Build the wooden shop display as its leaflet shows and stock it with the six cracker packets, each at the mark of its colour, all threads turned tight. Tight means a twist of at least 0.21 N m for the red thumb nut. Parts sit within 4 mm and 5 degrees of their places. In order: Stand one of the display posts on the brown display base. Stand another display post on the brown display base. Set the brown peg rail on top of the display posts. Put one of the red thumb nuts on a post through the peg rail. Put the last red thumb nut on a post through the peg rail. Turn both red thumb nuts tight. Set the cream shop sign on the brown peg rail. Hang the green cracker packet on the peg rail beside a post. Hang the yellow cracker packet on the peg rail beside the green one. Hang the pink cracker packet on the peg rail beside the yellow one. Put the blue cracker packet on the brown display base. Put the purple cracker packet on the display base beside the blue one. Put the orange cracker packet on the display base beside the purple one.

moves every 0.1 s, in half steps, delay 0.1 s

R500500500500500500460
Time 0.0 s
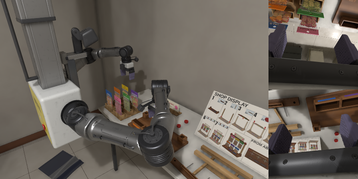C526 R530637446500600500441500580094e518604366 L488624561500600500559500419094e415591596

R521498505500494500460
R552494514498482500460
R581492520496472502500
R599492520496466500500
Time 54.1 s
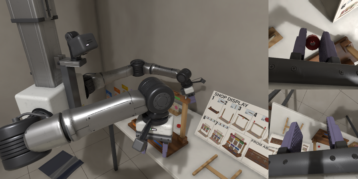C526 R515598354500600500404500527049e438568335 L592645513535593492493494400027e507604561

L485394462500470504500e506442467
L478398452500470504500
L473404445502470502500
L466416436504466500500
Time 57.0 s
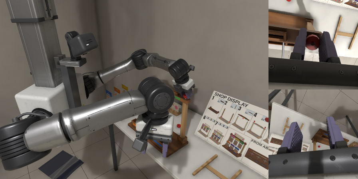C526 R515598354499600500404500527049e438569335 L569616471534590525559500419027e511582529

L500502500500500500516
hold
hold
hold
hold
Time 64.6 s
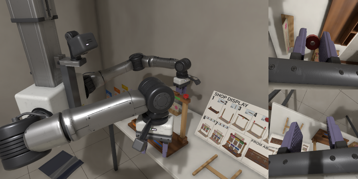C526 R515598354499600500404500527049e438568335 L571634510500600500419500441027e506595559

hold
B500500503
B500500513
B500500527
B500500541
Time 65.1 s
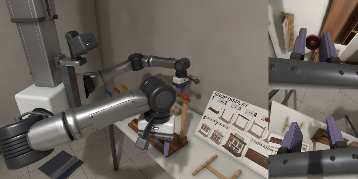C526 R519598358499600500403500523049e442568336 L569634515500600500421500438027e502595563

B500500553
B500500563
B500500572
B500500577
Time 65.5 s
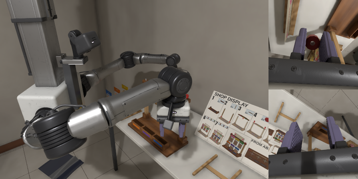C526 R535598380499600500400499506049e463568345 L558634544501600500433500426027e484595579

B500500579
B500500579
B500500575
B500500569
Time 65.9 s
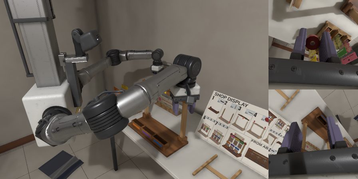C526 R550598412499600499401499484049e487568362 L536634577501600500451500413027e456596595

B500500561
B500500550
B500500536
B500500522
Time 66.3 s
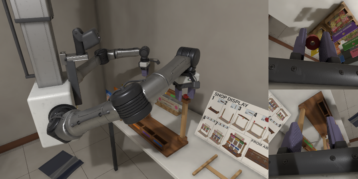C526 R556598435500600499405499470049e501568376 L517634596501600500465500406027e436596602

hold
hold
hold
hold
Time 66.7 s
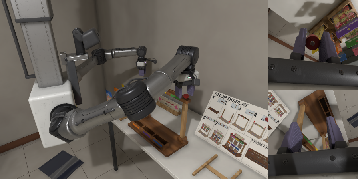C526 R556598437500600499405500468049e503568378 L515634597501600500466500406027e434595602

hold
R515500478 L504484471499494494500
R534500453 L509466442497488488500
R550500431 L514450416496482482500
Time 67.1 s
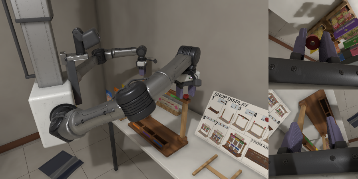C526 R558598434500600500405500468049e503569377 L516632594503600500469501405027e434595602

R555500425 L512446406494480481500
R553502427 L510440402494478481500e501468490
R548502435 L508440402494478481500e502464488
R536500453500500498500 L508444400496478480500e504466485
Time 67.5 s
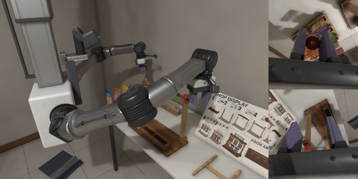C526 R570598418499600500405499468049e504573375 L518619573518598498485500401027e434588600

R526500466 L505446399495478478500e510468483
R515500478 L503452397497478478500e513466478
R508500487 L503458397498478480500e521462471
R505500495500500500500 L507474396500480482500
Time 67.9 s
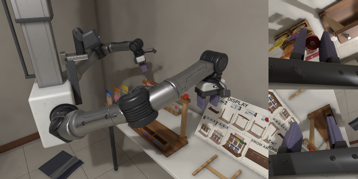C526 R573598413500600500405500468049e504573375 L519609552533594500501500400027e437581595

L508490404500482482500
L507510429500486488500
L505522459501492494500
L504524485
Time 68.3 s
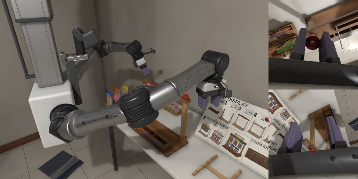C526 R574598413500600500405500468049e505573376 L520610537541591504511500401027e442578590

L502520498
hold
hold
L500500500
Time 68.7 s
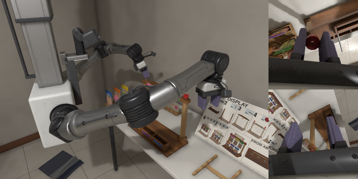C526 R574598413500600500405500468049e505573376 L521613536541591504511500401027e443579590

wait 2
L500502500500500498500
L500506498502498498500
L500508500
L502508500
L500508500
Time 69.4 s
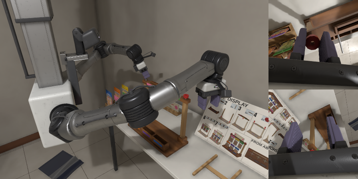C526 R574598413500600500405500468049e505573376 L521614536542591506512501401027e443580590

L500508500
L500506500
L500506500
L500506500
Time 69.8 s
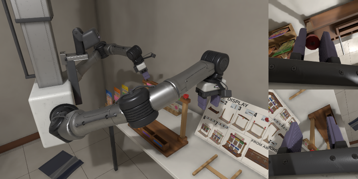C526 R574598413500600500405500468049e505573376 L521615536542591506512501401027e443580591

L500506500
hold
hold
R496502531500494500494
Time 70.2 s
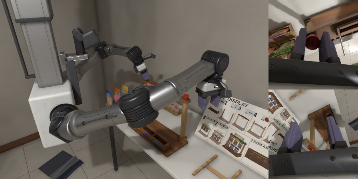C526 R574598413500600500405500468049e505573376 L521616536542591506512501401027e443581591

R492506565500488500500
R490508596500484500500
R487508608500482500500
R486504613500482500500
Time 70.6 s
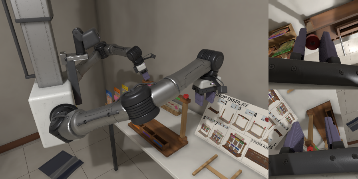C526 R573599424500600500407500462043e506573381 L521616536542591506512501401027e443581591

R484504611500484500500e513488569
R484510611500486500500
R484516611500486500500
R485526605502484500500
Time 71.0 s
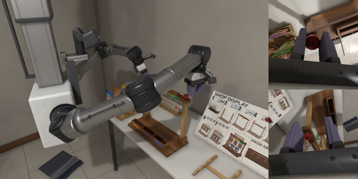C526 R569600449500600499413500451043e510571398 L521616536542591506512501401027e443581591

R490532594502486500500
R494536567500488500500
R498530547500492500500
R499522524502494500500
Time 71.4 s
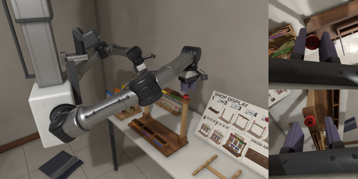C526 R567607467500600500418500443043e512574408 L521616536542591506512501401027e443581591

R500514514
hold
R500502502
hold
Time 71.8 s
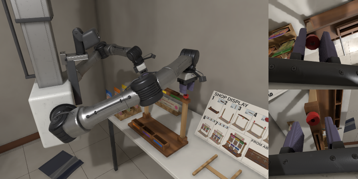C526 R567609469500600500419500441043e513575409 L521616536542591506512501401027e443581591

R500500500
R500502500
R500518500
R500534500498498500500
R500536500
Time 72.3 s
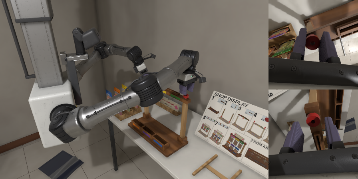C526 R567613470500600500420500441043e514576409 L521616536542591506512501401027e443581591

R500528502500500500500
R500520500
R500514500
R500506500
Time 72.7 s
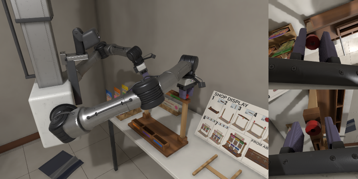C526 R567617470500600500420500441043e514578408 L521616536542591506512501401027e443581591

hold
R500500500
hold
L500502500500500500513
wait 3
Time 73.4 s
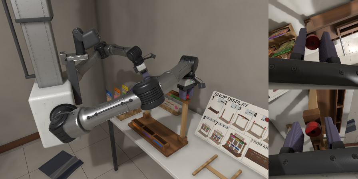C526 R567618470500600500420500441043e514578408 L521616536542591506512501401027e443581591

hold
hold
hold
L498498500497500510500e503492494
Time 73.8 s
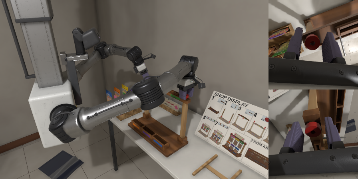C526 R567618470500600500420500441043e514578408 L521616536542591506512501401040e443581591

L496500499497500523500
L496500499496500531500
L496504499494500535500
L494504499495500537500
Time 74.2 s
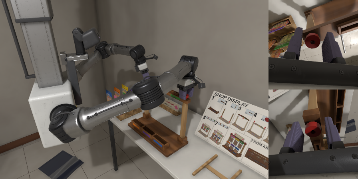C526 R567618470500600500420500441043e514578408 L520616536527596503512500401040e445580588

L494506499494500535500
L496506499497500527500
L496506500498500518500
L498502500500500512500
